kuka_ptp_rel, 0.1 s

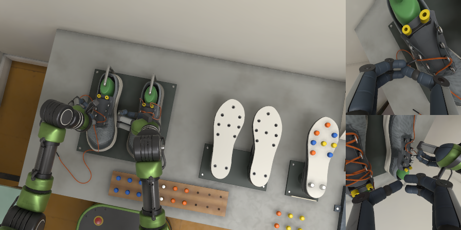R joints -14 13 96 -2 -78 -78, 629 1 172, 35 71 -61, -37 70 61, 3, tips 0 -11 129, 12 10 131, -12 10 130. L joints -5 18 85 21 -101 56, 630 157 100, 42 16 -89, -54 -74 -39, 0, tips 0 4 129, 12 -4 132, -12 -3 131. Torso joints 674. Base. Camera 489 -206 1452, 13 4 -99, 19 -98 -1

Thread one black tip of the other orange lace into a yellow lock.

R: GRIP(3.4)
L: PTP_REL {A1 -0.27, A2 0.06, A3 -0.09, A4 -0.01, A5 0.14, A6 0.24}
